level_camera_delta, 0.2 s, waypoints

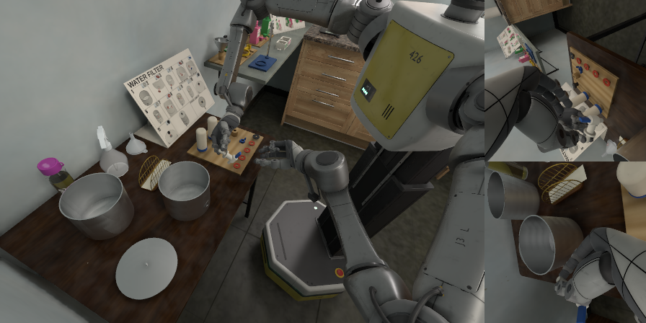R -27 534 542, 7 9 -99, -58 82 3, 0, tips 17 39 134, 18 61 135, 7 48 68, -11 47 60. L 105 499 483, -88 39 26, -37 -23 -90, 38, tips 14 -24 134, 26 -77 135, 7 -78 135, -11 -43 71. Base. Camera 710, 6 73 68, 100 -9 0

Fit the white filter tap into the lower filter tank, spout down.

R501491495479529477500t502521492i504480492m500500500r500499501 L500500500500500499501t500500499i500500500m500500500r500500500 B500500500
